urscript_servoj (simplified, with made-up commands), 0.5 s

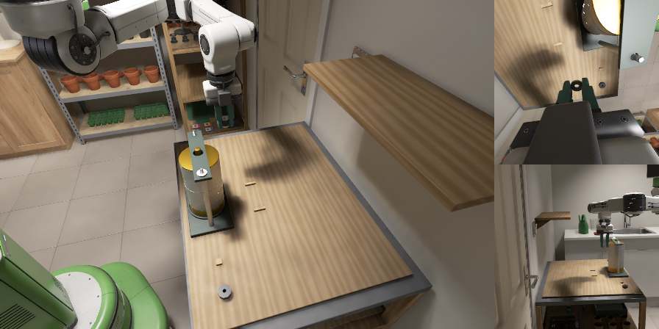R joints -24 94 94 124 -91 -84 21, 606 -201 231, 1 0 -100, -86 50 -1, 22. Torso joints 514. Base. Camera 203 -724 658, 50 54 -67, 72 -69 -2
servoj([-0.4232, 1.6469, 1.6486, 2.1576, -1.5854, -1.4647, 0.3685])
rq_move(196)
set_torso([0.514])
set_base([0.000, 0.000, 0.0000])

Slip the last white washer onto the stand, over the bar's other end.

servoj([-0.3578, 1.7490, 1.5030, 2.3845, -1.7402, -1.4908, 0.0605])
rq_move(255)
set_torso([0.513])
set_base([0.000, 0.000, 0.0001])
